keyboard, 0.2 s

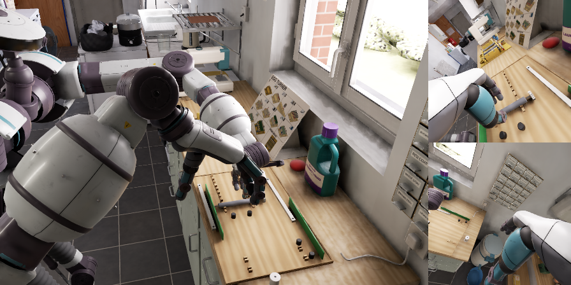R 10 443 539, 0 100 0, 100 0 4, 119, tips 21 -14 152, 30 130 154, 6 130 155. L 113 824 1017, 0 100 0, 25 0 -97, 29, tips 21 -33 153, 29 -83 155, 5 -83 154. Base. Camera 922, 0 52 85, 100 -1 0

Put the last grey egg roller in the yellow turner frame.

L> d2 f14 s7 x1
